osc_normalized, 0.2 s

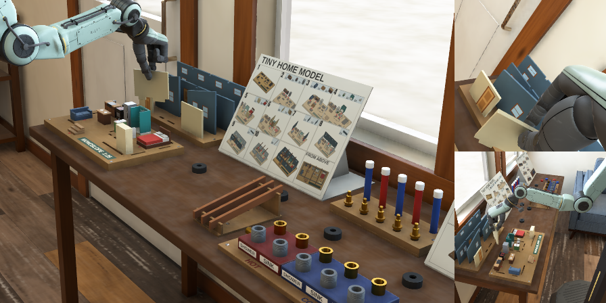R 236 637 162, 1 14 -99, 1 99 14, 0, tips 19 46 148, 22 66 150, 8 54 76, -13 52 68. Base. Camera 1340 -1194 721, -39 85 -36, 91 42 2

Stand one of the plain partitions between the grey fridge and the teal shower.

[-0.043, -0.089, 0.077, -0.011, -0.007, 0.231, 1.00, 0.000, 0.000, 0.000, 0.000, 0.000, 0.000, 0.000, 0.000, 0.000, 0.000, 0.000, 0.000, 0.000, 0.000, 0.000]
